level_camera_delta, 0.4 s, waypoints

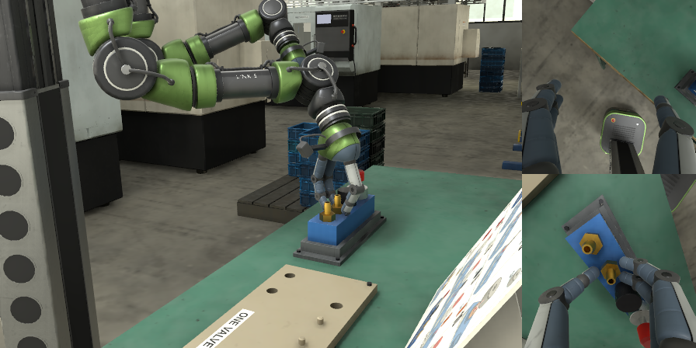R 134 318 943, 0 100 0, -54 0 84, 27, tips 0 -22 145, 12 23 147, -12 21 146. L 122 178 1344, 37 93 7, 9 4 -100, 126, tips 0 75 145, 12 -74 147, -12 -74 147. Base. Camera 397, -1 26 97, 100 3 0

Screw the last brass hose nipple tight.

R500476500500500500503t500499500i500501500m500501500 L500500500
